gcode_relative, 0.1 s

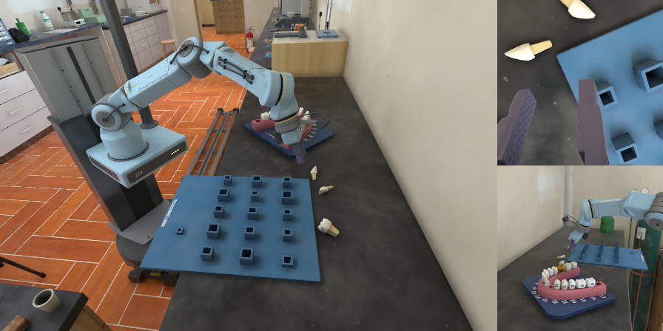R 778 139 89, 43 -2 -90, 33 -93 18, 39. Camera 1017 -368 491, -51 61 -61, 79 61 -6

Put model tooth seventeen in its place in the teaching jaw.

G91 G1 X17.6 Y-18.8 Z-3.5 A1.8 B-2.6 C-3.2 S38.6
